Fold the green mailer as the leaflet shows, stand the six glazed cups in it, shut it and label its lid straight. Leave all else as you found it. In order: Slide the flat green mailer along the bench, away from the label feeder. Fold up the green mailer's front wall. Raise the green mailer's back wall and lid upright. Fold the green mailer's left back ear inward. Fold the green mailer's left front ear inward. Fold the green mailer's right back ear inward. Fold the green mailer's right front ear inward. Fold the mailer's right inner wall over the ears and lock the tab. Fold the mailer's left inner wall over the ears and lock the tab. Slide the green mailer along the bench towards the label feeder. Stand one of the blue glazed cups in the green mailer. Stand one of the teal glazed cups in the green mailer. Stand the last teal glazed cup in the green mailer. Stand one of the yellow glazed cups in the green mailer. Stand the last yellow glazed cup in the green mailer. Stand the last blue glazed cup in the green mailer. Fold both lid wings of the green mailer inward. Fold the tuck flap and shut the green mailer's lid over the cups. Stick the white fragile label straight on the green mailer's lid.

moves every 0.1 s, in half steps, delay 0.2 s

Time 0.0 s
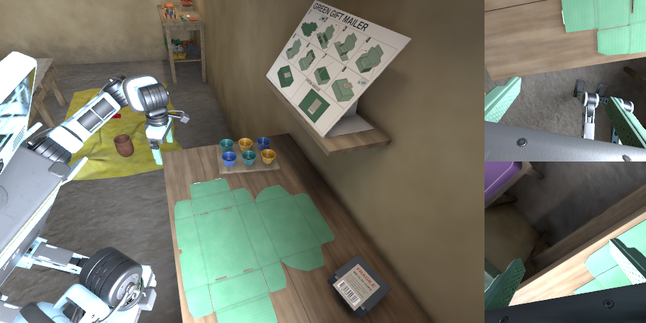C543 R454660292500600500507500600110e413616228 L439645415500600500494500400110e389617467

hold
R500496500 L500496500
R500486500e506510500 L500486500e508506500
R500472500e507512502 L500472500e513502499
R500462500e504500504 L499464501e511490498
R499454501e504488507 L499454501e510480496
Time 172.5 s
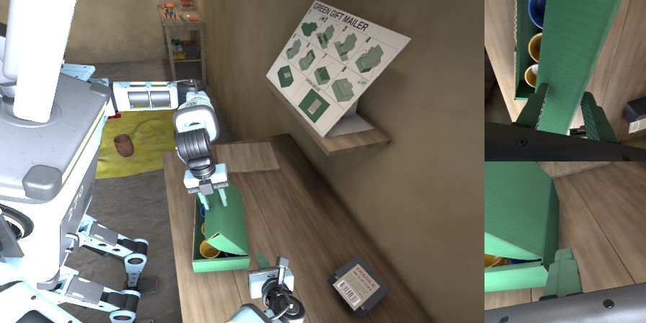C543 R525674335483548586598500519000e472618255 L491646360525596488596476511043e463602441

R474512537500490500500 L469558498521494484500
R474508531500492500500 L472556498517494482500
R485504519500494500500 L484538501
L497518503503500497500
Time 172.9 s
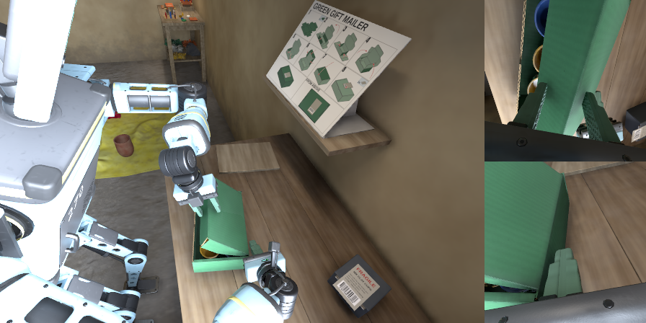C543 R519680348474547584595500530000e475622264 L486655359535594502593465510047e464603436

R497500503
hold
hold
hold
L499518501500500497500
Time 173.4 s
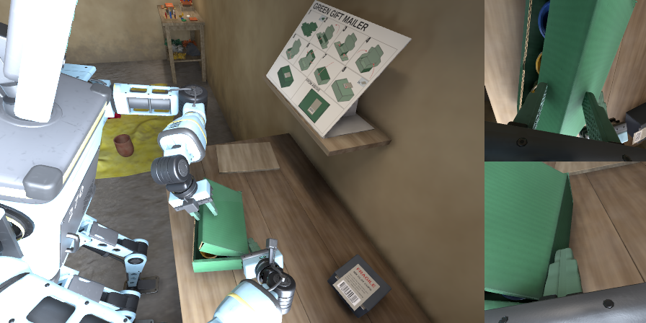C543 R518680349473547584595500531000e475622265 L484658359538593504592462510047e465605434

L496530498502500493503
L497532497500500492500
L499528499500500492500
L499526501500500492500
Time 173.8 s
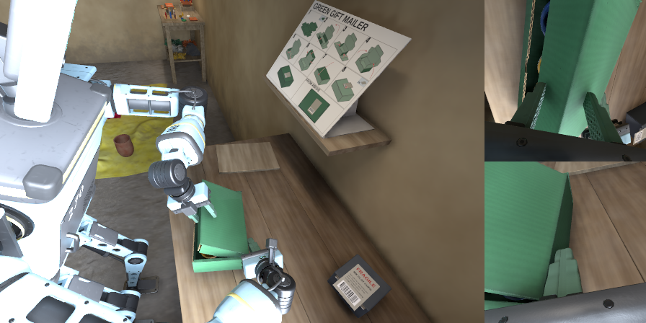C543 R518680349473547584595500531000e475622265 L483661358541591505591459510051e465606433

L499526501500500494500e499508496
L500518500500500497500
hold
L501506501
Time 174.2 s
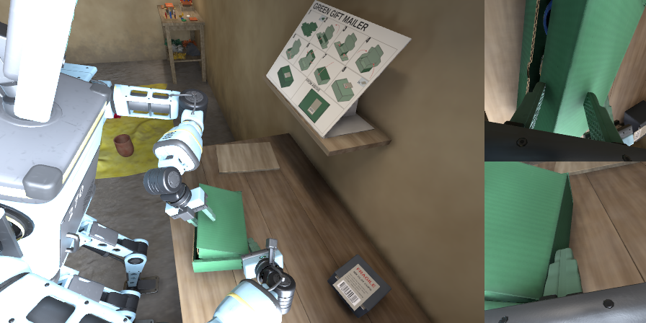C543 R518680349473547584595500531000e475622265 L483666358546589505588454509051e465608431

hold
L501506501499500501508
L493506501500500506500
L484504501498500510509
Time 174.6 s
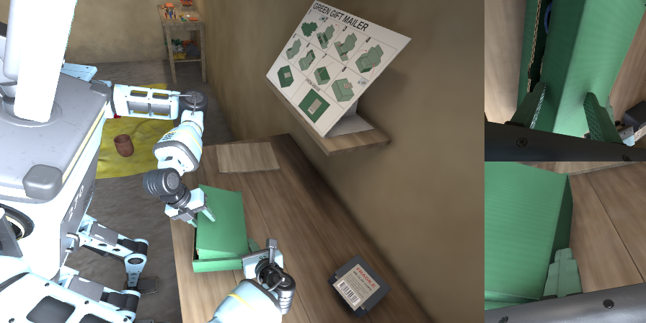C543 R518680349473547584595500531000e475622265 L483666358546589505588454510051e465608431

L480504499499500511500
L477504499498500513507
L476504497498500513500
L477506499499500511500
